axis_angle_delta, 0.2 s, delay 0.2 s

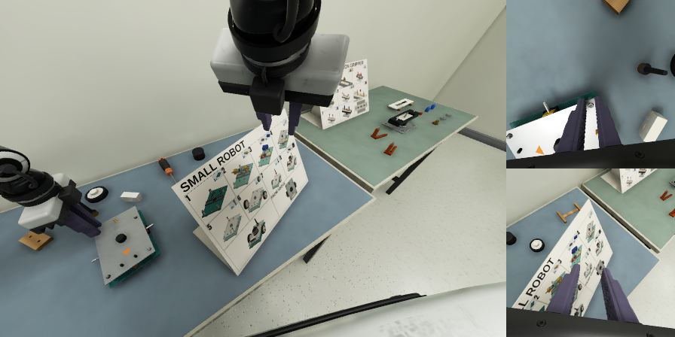R 416 -122 1203, 50 -29 -82, -51 -86 0, 36. L 449 386 910, 0 0 -100, 96 28 0, 16. Base. Camera 149 -16 1374, 68 -14 -72, -20 -98 0

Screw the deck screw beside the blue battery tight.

right position: 0.0 0.0 0.0
left position: 0.1 -0.1 -0.2; rotation: 0.00 0.00 1.00 25.7
base: 0.0 0.0 0.0
